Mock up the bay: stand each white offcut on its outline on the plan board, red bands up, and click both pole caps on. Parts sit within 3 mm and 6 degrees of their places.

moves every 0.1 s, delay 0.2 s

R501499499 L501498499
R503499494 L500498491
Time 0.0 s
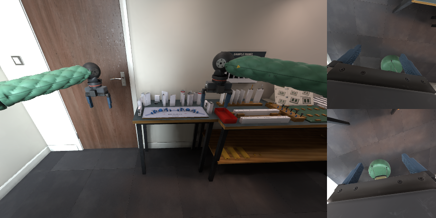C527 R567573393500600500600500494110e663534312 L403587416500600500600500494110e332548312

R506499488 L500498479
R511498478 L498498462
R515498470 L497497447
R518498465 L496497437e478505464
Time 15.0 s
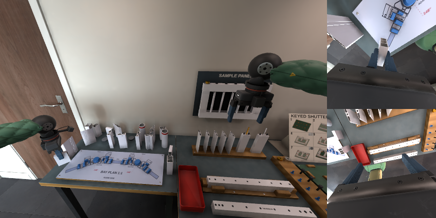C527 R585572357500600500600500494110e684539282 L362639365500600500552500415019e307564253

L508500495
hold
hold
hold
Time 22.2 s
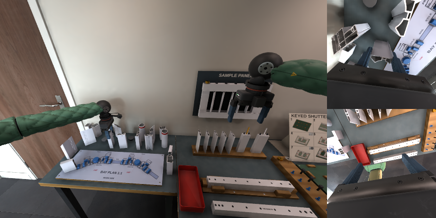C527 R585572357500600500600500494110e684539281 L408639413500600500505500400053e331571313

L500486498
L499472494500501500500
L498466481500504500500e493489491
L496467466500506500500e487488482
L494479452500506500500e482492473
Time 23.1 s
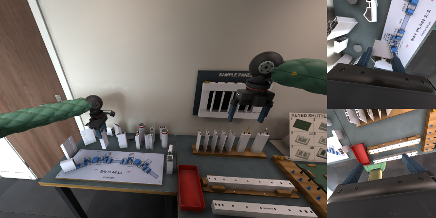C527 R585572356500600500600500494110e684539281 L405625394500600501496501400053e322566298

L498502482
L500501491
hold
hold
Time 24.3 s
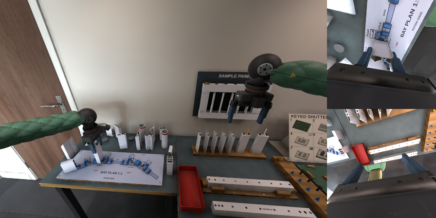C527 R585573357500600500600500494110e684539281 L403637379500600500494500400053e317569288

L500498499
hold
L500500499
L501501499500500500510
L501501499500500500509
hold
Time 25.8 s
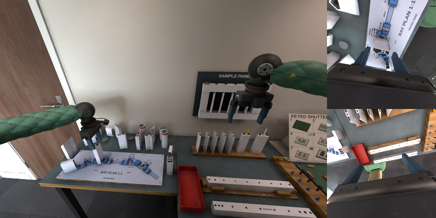C527 R585573357500600500600500494110e684539282 L403623380501600500498500400063e317566288

L509495538501467495500
L510501544502465495500
L511505548503467495500
L511507550503471496500e519504533
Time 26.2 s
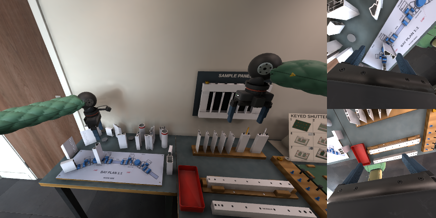C527 R585573357500600500600500494110e684539282 L407619396507600503542500409089e321565297

L512508554504474497500e524504538
L512509557503480498500e528507541
L511510555502488498500e531509542
L510509549502494499500e530507538
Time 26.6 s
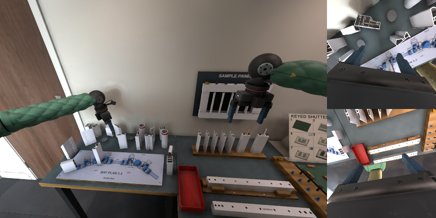C527 R585573357500600500600500494110e684540281 L411623416510599510571500430089e328567308

L508506537
L505504522501501501500
L502501510
hold
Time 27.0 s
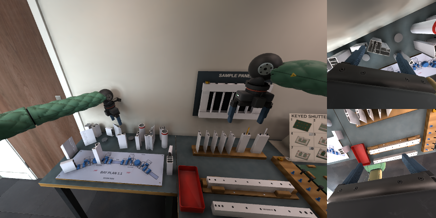C527 R585573356500600500600500494110e684539281 L414626435511599511577499436089e338568321

hold
hold
hold
hold
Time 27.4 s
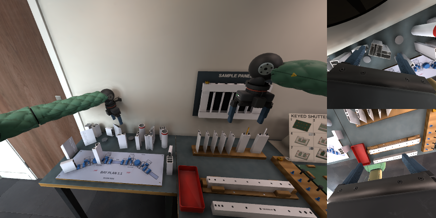C527 R585573356500600500600500494110e684539281 L414627437510599512576500435089e340569324

hold
L500499499
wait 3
L500509499
L499520498500501500500
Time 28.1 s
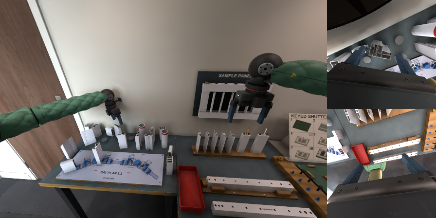C527 R585573356500600500600500494110e684539281 L414627437510599512576500435089e340569324

L499530498
L500531499e506513505
L500524499e507509507
L500512500
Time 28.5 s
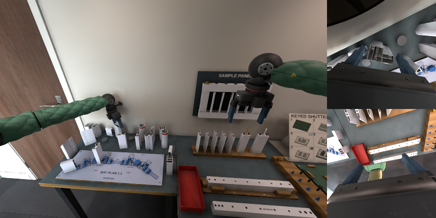C527 R585573356500600500600500494110e684539281 L414637437510599512576500435089e340572324

L500505499
hold
hold
L500498499500500500480
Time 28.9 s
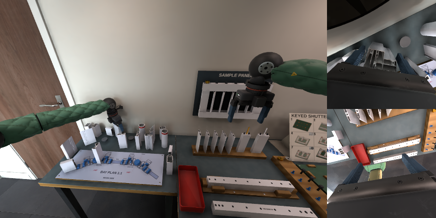C527 R585572356500600500600500494110e684539281 L414642437510599512576500435089e341574324

hold
hold
hold
hold
L500498499500500500491
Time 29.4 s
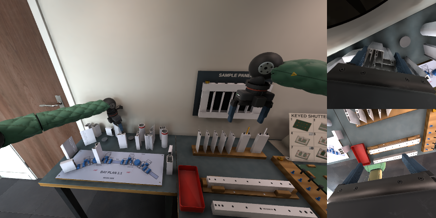C527 R585572356500600500600500494110e684539281 L414642437510599511576500435075e341574324

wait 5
L501497499
hold
hold
hold
L500485497501501500500
L500471495501503500500
L499459490500509500500
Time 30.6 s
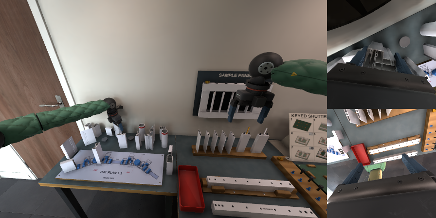C527 R585572356500600500600500494110e684539281 L414642437510599511576500435075e341574324

L500454483499517500500e497486498
L499455475500523500500e493486493
L498459469500527500500e491488490
L498464464500529500500e489489487
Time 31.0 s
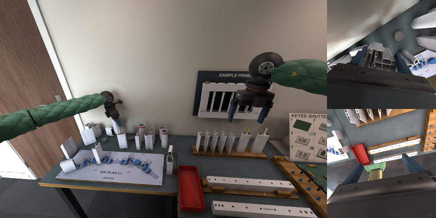C527 R585572356500600500600500494110e684539281 L414627433512599510566500425075e338569321

L498469461499529500500
L497473457499528500500
L497476452499526500500
L496482448500522500500
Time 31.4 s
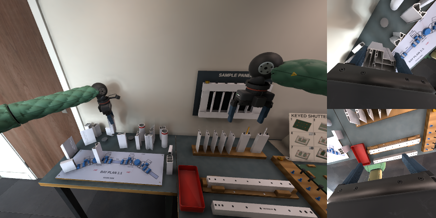C527 R585572356500600500600500494110e684539281 L413610416515599504524500403075e329563310

L496486445500517499500e483498473
L496493448499510500500e485498473
L497497456499504500500e488499477
L498501469e492501484
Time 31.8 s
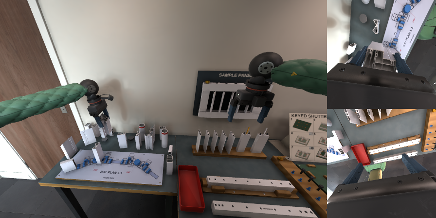C527 R585572357500600500600500494110e684539281 L412604397516599500497501400075e323562300

L500502481499499500500
L501501491
L500499497500499500500
L500498499
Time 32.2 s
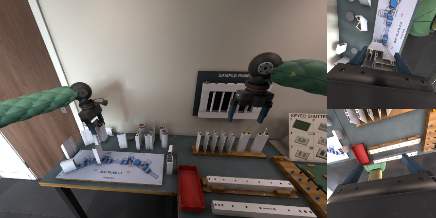C527 R585572357500600500600500494110e684539282 L411604384515599499493500400075e318562291

hold
L501500499
L500509499
L500520498
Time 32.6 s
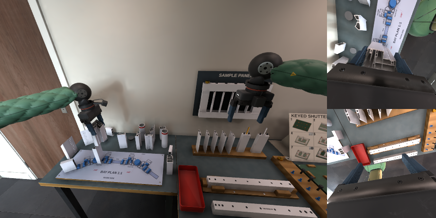C527 R585572357500600500600500494110e684539281 L411604383516599499494500400075e318562290

L499531498
L499540499
L499546499
L499547499e502510504
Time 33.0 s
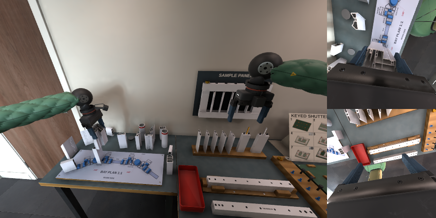C527 R585572357500600500600500494110e684539282 L411613383515599499494500400075e318564290

L499540498
L500527498
L500518499
L500512499
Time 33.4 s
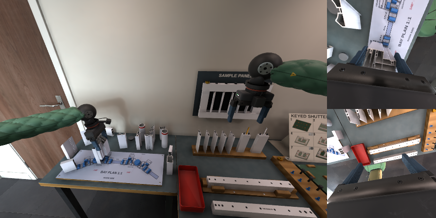C527 R585572357500600500600500494110e684539281 L411633383516599499494500400075e318569289

L500506499
hold
hold
L501499499500500500510
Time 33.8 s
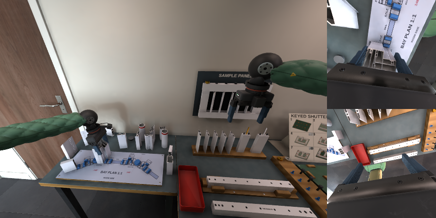C527 R585572357500600500600500494110e684539281 L410639383516599499494500400075e318571289

L501499499500500500508
hold
hold
hold
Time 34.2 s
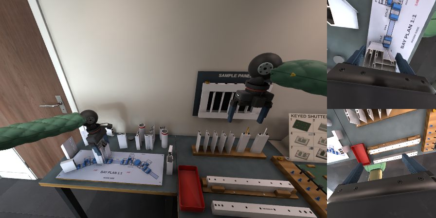C527 R585572357500600500600500494110e684539282 L410640383516599499494500400083e318571290

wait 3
L500487499
L500474499
L501460499
L503450500500500500484e502489506
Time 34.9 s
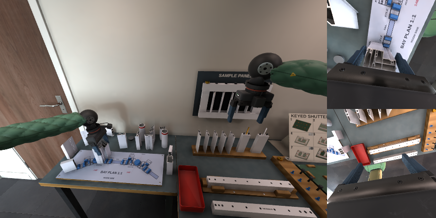C527 R585572357500600500600500494110e684539281 L410636382516599499494500400083e318570289

L510452505500500502500e507487517
L519461511500499504500
L532479519500498506500
L543495526501498508500
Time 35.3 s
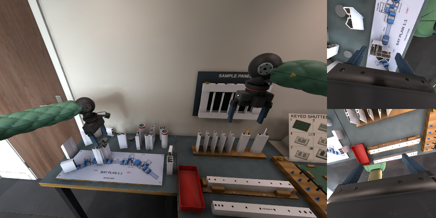C527 R585572357500600500600500494110e684539282 L412620384515599499495500400074e318566291

L548508528501499507500
L548512528501499506500e542503557
L549515527500499504500e543504554
L548516526501499503500
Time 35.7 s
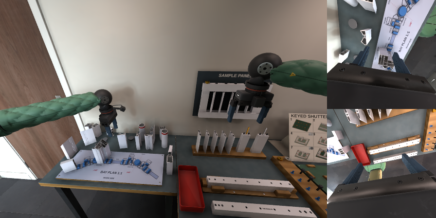C527 R585573357500600500600500494110e684539281 L428616394505600500497500400067e330565311

L542516523
L535512520
L524510513
L515505508
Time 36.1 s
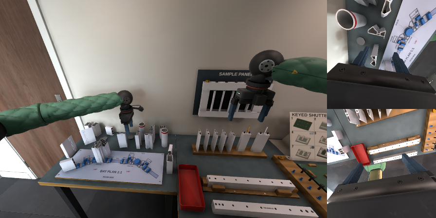C527 R585571356500600500600500494110e683538281 L448622406500600500498500400067e346565330

L506501503
L501499500500500500500
hold
hold
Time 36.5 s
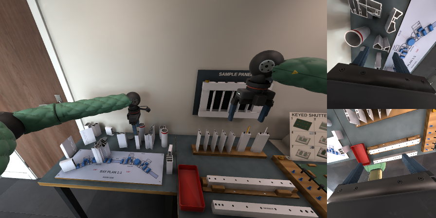C527 R585571356500600500600500494110e683538281 L456625410500600500498500400067e352567336

hold
hold
L498499499
L498500499
hold
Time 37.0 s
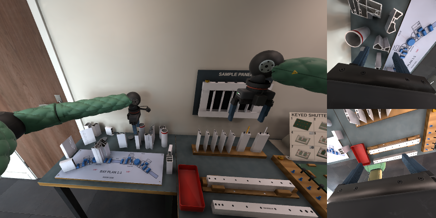C527 R585571356500600500600500494110e684539281 L456625410500600500498500400067e352567336

hold
hold
Re498497505 L499507500e505502502
L499517500
L499523499
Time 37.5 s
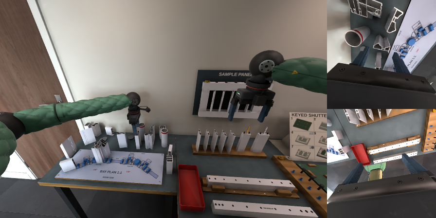C527 R585571356500600500600500494110e684539281 L455626410500600500498500400067e352567336

L499524499
L499518499
L500511499
L500504499
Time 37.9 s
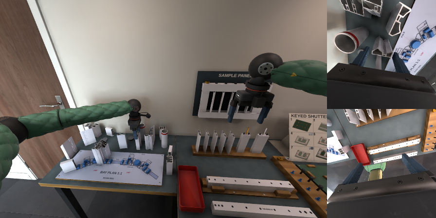C527 R585573356500600500600500494110e684539281 L455637410500600500498500400067e353572336

hold
hold
L499499499500500500481
hold
hold
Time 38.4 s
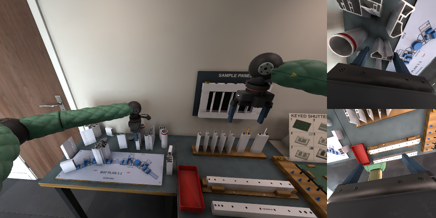C527 R585573356500600500600500494110e684539281 L455640410500600500498500400067e353574336

hold
L499498499500500500492
hold
L500498499500500499491
hold
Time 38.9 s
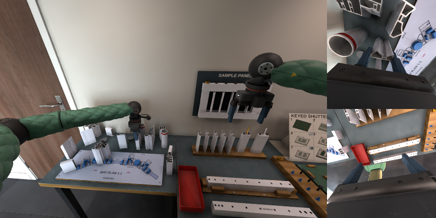C527 R585573356500600500600500494110e684539281 L455640410500600500498500400053e353574336

L499499499
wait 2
L499485497
L499472494e501489502
L498466481500501500500e495485497
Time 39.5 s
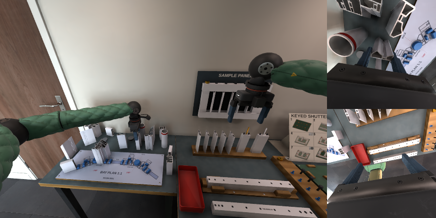C527 R585573356500600500600500494110e684539281 L455640410500600500498500400053e353574336

L497468466500502500500
L495480452500503500500
L494494444500503500500
L494503446e484503483
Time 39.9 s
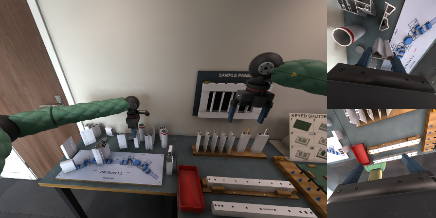C527 R585572356500600500600500494110e684539281 L454626400500600500496500400053e346568330

L495506456e487502486
L497505470
L498503481
L499501491
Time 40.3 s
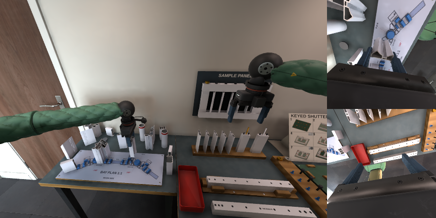C527 R585572357500600500600500494110e684539281 L453627382500600501494501400053e340568324

hold
hold
hold
hold
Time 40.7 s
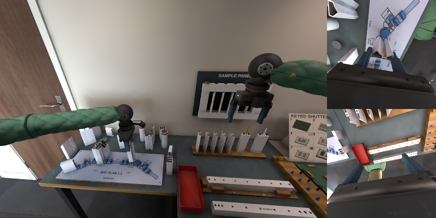C527 R585573357500600500600500494110e684539281 L452629377500600500494500400053e338569322

hold
L501498499
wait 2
L500499499
hold
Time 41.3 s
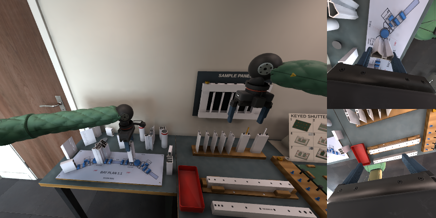C527 R585573357500600500600500494110e684539281 L453629377500600500494500400053e338569322

L499500499
L499507499
L499515499
L500517499
L499513499
L499507499
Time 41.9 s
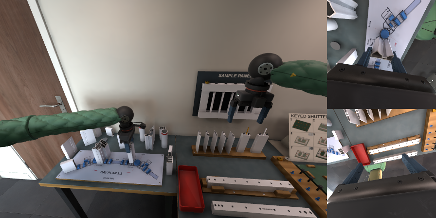C527 R585573357500600500600500494110e684539281 L453632377500600500494500400053e339571322

hold
hold
hold
L500500499
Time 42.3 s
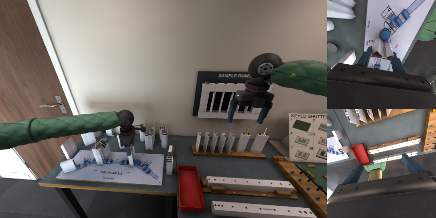C527 R585573357500600500600500494110e684539281 L453636377500600500494500400053e339573322

L499501499500500500510
L499500499500500500509
hold
hold
hold
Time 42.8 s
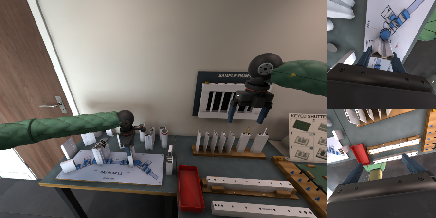C527 R585573357500600500600500494110e684539281 L452637377500600500494500400053e339573322

hold
hold
hold
L500487499
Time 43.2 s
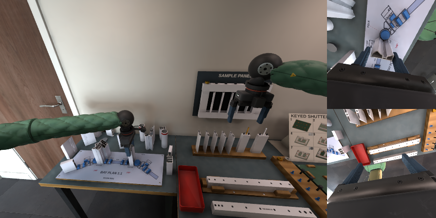C527 R585573357500600500600500494110e684539281 L452637377500600500494500400062e339573322

L500473500
L501462502e503484505
L504457506500501500527
L511467521
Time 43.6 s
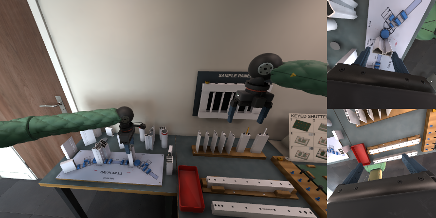C527 R585573357500600500600500494110e684539281 L453630377500600500494500400062e339571322

L519485537
Re497501505 L526498549500501500500e537501536
L529506554e542502538
L528509554501501500500e544507536
